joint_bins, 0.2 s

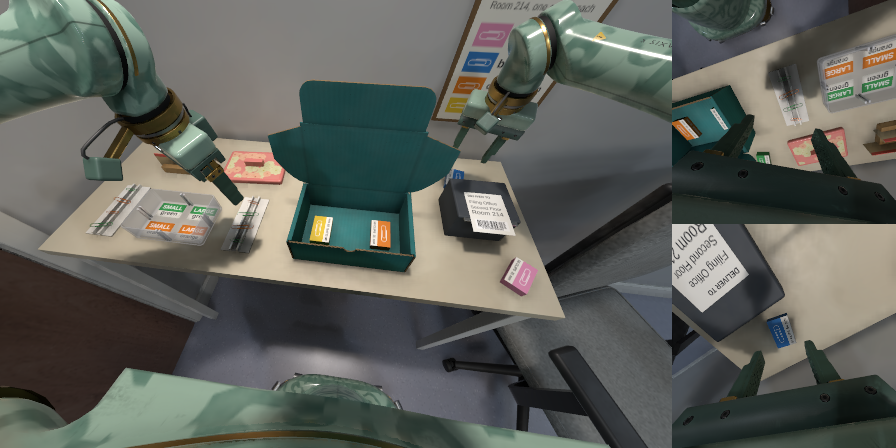R joints 113 35 -98 75 -121 99 -150, 656 -240 107, 15 -4 -99, 34 94 1, 56. L joints 108 63 -79 128 131 -113 72, 451 246 149, 13 -8 -99, 50 86 0, 80. Torso joints 195. Base. Camera 204 9 435, 56 7 -83, 12 -99 0

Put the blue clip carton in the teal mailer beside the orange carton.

127 126 128 123 128 127 124 131 128 128 128 128 128 128 128 185 128 128 128 128
